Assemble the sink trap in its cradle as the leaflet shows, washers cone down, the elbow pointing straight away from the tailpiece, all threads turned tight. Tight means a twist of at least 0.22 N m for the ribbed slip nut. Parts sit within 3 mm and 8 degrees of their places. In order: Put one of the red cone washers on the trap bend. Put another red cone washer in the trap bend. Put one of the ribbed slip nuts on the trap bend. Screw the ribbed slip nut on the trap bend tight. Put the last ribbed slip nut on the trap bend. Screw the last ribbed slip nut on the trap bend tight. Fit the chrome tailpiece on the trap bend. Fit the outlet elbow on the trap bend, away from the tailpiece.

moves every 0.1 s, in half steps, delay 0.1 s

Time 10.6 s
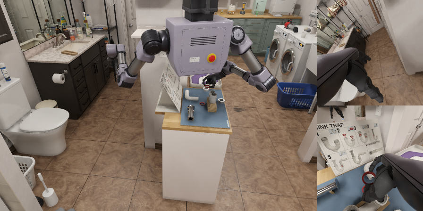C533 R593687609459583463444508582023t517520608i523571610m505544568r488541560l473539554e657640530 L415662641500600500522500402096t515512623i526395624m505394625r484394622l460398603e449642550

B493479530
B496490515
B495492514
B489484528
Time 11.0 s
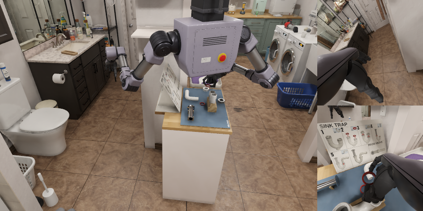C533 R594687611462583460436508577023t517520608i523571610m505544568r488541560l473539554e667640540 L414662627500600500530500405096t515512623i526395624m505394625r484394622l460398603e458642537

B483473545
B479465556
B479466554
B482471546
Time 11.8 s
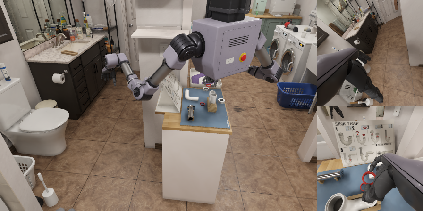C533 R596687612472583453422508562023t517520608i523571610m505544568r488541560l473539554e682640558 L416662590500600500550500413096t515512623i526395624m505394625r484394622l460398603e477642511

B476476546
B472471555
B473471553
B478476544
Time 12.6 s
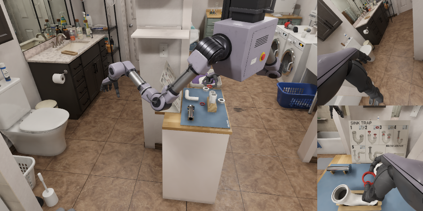C533 R596687608483583447410508542023t517520608i523571610m505544568r488541560l473539554e692640575 L426662546500600500568500427096t515512623i526395624m505394625r484394622l460398603e504642483

R504500499 B471481548
B466478556
B467478554
B474483542
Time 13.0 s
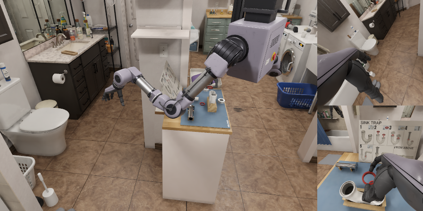C533 R597687602492583445404508528023t517520608i523571610m505544568r488541560l473539554e697640584 L439662514500600500579500438096t515512623i526395624m505394625r484394622l460398603e525642464

B485490525
B493496512
Rt500502500i500496498 B490496516
B478492533
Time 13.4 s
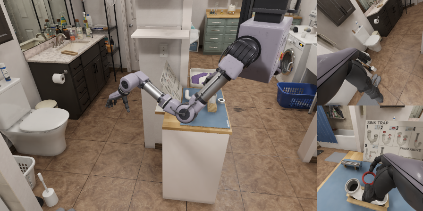C533 R597687600494583445403508523023t517520608i523571610m505544568r488541560l473539554e698640588 L444662504500600500582501442096t515512623i526395624m505394625r484394622l460398603e533642459

B467487550
B462485557
B464486554
B472489542
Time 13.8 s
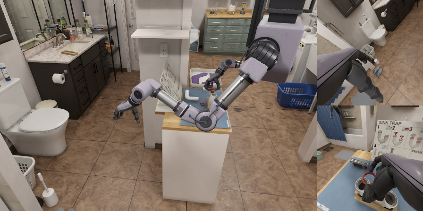C533 R599687591503583445401508508023t516519609i523570609m505544568r488541560l473539554e700640593 L462662473500600500589500455096t515512623i526395624m505394625r484394622l460398603e553642444

B483494525
hold
hold
hold
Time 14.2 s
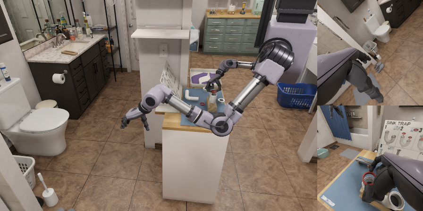C533 R600687587506583445400508501023t516519609i523570609m505544568r488541560l473539554e701640597 L471662461500600500592500461096t515512623i526395624m505394625r484394622l460398603e567642435

hold
hold
hold
R502504499
R504508499501500497500
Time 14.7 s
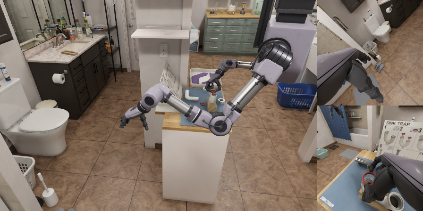C533 R599687588506583445400508502023t516519609i523570609m505544568r488541560l473539554e700640597 L470662462500600500592500461096t515512623i526395624m505394625r484394622l460398603e566642436

R506512498
R506516498501500497500
R504516501
R502514499
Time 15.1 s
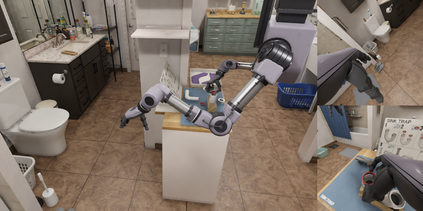C533 R601690587508584446401510502023t516519609i523570609m505544568r488541560l473539554e700641594 L470662461500600500592500461096t515512623i526395624m505394625r484394622l460398603e566642436

R502510499502500499500
R500506500i500498500
Rt500501500i500499500
R501502502t500499500i500501500
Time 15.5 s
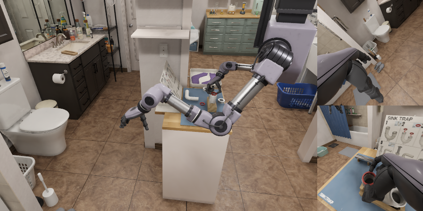C533 R601692587508584446401510502023t516519609i523570609m505544568r488541560l473539554e700642593 L470662461500600500592500461096t515512623i526395624m505394625r484394622l460398603e566642436

hold
Rt500499500i500501500
Rt500499500i500501501
Rt500496500i500504501
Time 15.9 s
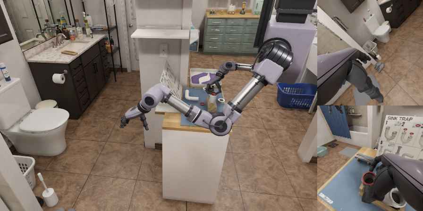C533 R601692587508584446401510502025t516518609i523571609m505544568r488541560l473539554e700642593 L470662461500600500592500461096t515512623i526395624m505394625r484394622l460398603e566642436

Rt500495501i501508501m500500502r500500502l500499502
Rt500497501i501509501m500500504r500499504l500499503
Rt499500500i500504501m500500505r500499504l500499504
Rr500499503
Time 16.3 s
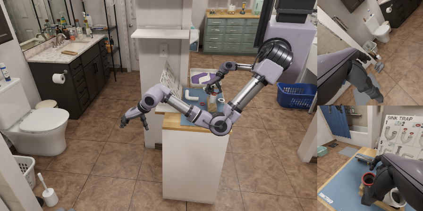C533 R601692588508584446401510502033t516513610i524578610m505544570r489541562l473538556e700642593 L470662461500600500592500461096t515512623i526395624m505394625r484394622l460398603e566642436

Ri500498500m500500502r500500502
Rm500500501l500500501
Rt500501500
Rm500500501
hold
R500500500499502503500
R500500500499502504500
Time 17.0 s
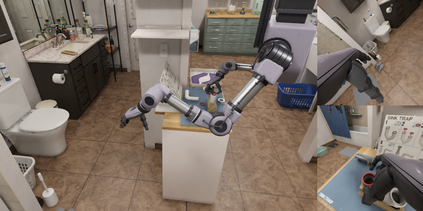C533 R601692588508584446401510502031t515515609i524578610m505544574r489540566l473538559e700642593 L470662461500600500592500461096t515512623i526395624m505394625r484394622l460398603e566642436

R502500499500500506500
R502500499500500506500
hold
hold
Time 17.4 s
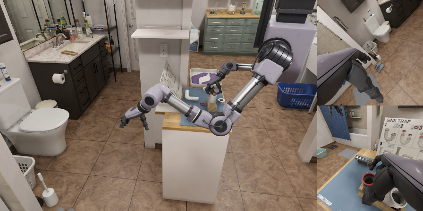C533 R601692587504584446400506502031t515515609i524578610m505544574r489540566l473538559e702641594 L470662461500600500592500461096t515512623i526395624m505394625r484394622l460398603e566642436

hold
Rt500503499i500497499
Rt500505499i499495499
hold
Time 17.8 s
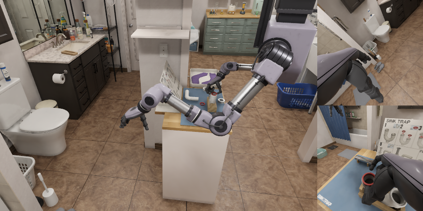C533 R601692587504584446400506503029t515516609i524576610m505544574r489540566l473538559e702641594 L470662461500600500592500461096t515512623i526395624m505394625r484394622l460398603e566642436

Rt500504500i500496500
Rt500503500i500498500m500500499
Rt501504499i500497499m500500497r500500497l500500498
Rt500503499i500498499
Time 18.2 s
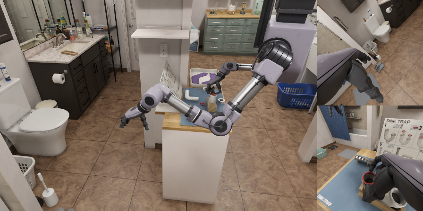C533 R601692587504584446400506503023t515520609i523573610m505544574r489540566l473538559e702641594 L470662461500600500592500461096t515512623i526395624m505394625r484394622l460398603e566642436

Rt500499500i500501500m500500499r500500499l500500499
Rt500496501i500504501m500500502r500500502l500500501
Rt500495501i501505501r500500503l500500502
Rm500500502
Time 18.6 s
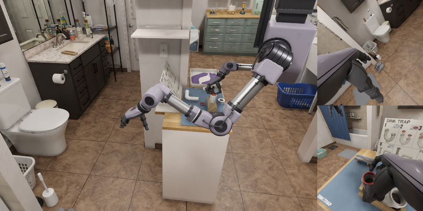C533 R601692587504584446400506503026t516518609i523575610m505544573r489540565l473538558e702641594 L470662461500600500592500461096t515512623i526395624m505394625r484394622l460398603e566642436

hold
hold
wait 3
R500490500
R500480500
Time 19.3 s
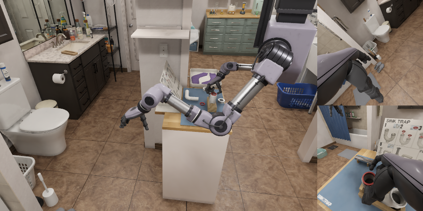C533 R601691587504584446400506503030t515515609i524578610m505544574r489540566l473538559e702640594 L470662461500600500592500461096t515512623i526395624m505394625r484394622l460398603e566642436

R497466503501496502500
R494456508503490503500
R487454517506482506500
R480460523507476508500
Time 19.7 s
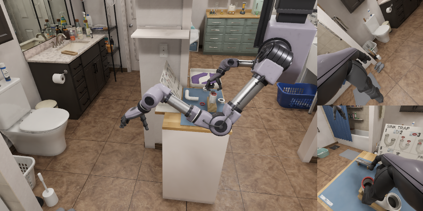C533 R600684589505585448400504498030t515515609i524578610m505544574r489540566l473538559e703636600 L470662461500600500592500461096t515512623i526395624m505394625r484394622l460398603e566642436

R479472526509470510500
R479482526510468511500
R478490524510468511500
R480496523512468511500
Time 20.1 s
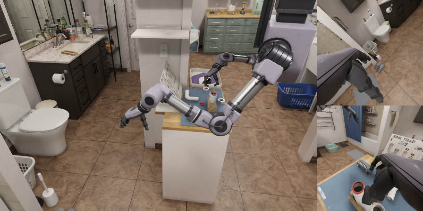C533 R596678595509589456403497475030t515515609i524578610m505544574r489540566l473538559e696633609 L470662461500600500592500461096t515512623i526395624m505394625r484394622l460398603e566642436

R480502521512468511500
R482508521511468509500
R483514520511468509500
R485518518512468511500
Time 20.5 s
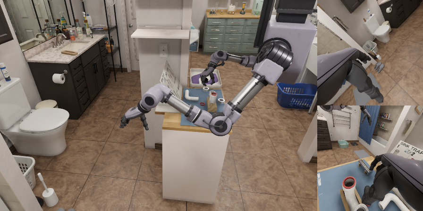C533 R591680600511594466413493452030t515515609i524578610m505544574r489540566l473538559e685639608 L470662461500600500592500461096t515512623i526395624m505394625r484394622l460398603e566642436

R487526517512468511500
R488532514512468511500
R488538514512468511500
R489542512512468511500
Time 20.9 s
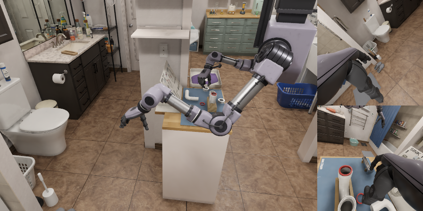C533 R589686604510597477428491431030t515515609i524578610m505544574r489540566l473538559e675645604 L470662461500600500592500461096t515512623i526395624m505394625r484394622l460398603e567642436

R490548509512468511500
R492556509512468511500
R494560508512468511500
R496564506512468511500
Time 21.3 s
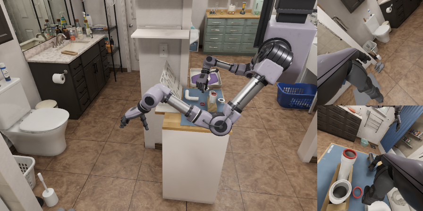C533 R587697607506599487447492415030t515515609i524578610m505544574r489540566l473538559e666650598 L470662461500600500592500461096t515512623i526395624m505394625r484394622l460398603e566642436

R497568503511470509500
R498566501511472509500
R498552501509480508500
R500536500506488504500
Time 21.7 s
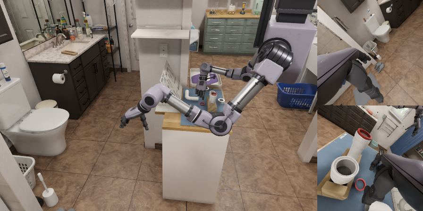C533 R586712607500600495468495405030t515515609i524578610m505544574r489540566l473538559e657653591 L470662461500600500592500461096t515512623i526395624m505394625r484394622l460398603e566642436

R501516502
R501504502503498501500
hold
R500500500
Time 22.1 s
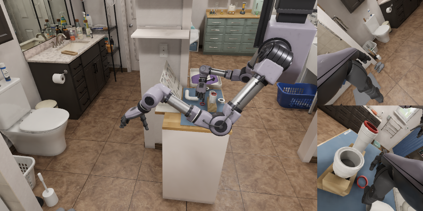C533 R586715608499600497472497404030t515515609i524578610m505544574r489540566l473538559e655654589 L470662461500600500592500461096t515512623i526395624m505394625r484394622l460398603e566642436

R499502498
R499510498
R500518500
R502528499
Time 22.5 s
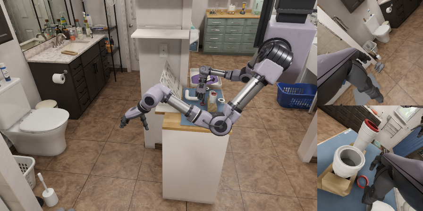C533 R586717608499600497471497404030t515515609i524578610m505544574r489540566l473538559e655654589 L470662461500600500592500461096t515512623i526395624m505394625r484394622l460398603e566642436

R501536497
R499536498
R497530499
R498520501
